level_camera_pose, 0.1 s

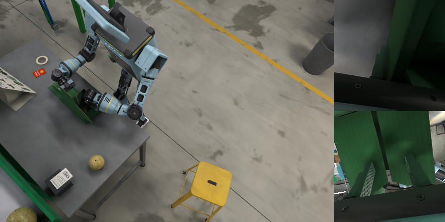R -526 1550 906, 71 32 -63, 67 0 75, 52. L -379 1574 809, -1 100 0, -76 0 65, 9. Base. Camera 1647, 8 88 47, 100 -9 0
R369888477571532437567500575052 L405894452499600500424500565009 B500500500

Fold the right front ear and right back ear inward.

R374888472570532436567500574040 L405894453499600500425500566000
